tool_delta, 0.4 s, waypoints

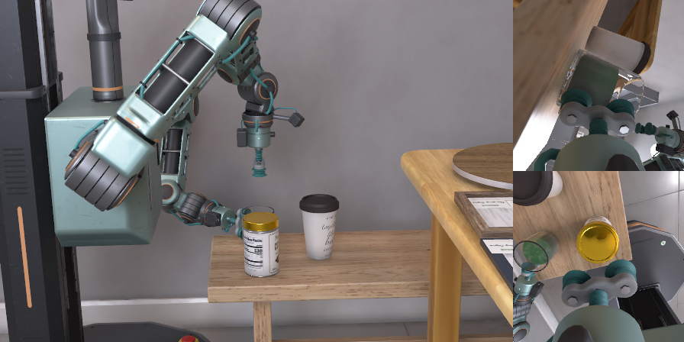R -5 497 1740, -1 100 0, 2 0 -100, 40. L -42 686 1931, 72 1 -69, 12 -99 12, 40. Camera 1182, -1 27 96, 100 2 0

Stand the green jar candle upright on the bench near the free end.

R500500500 L497519457
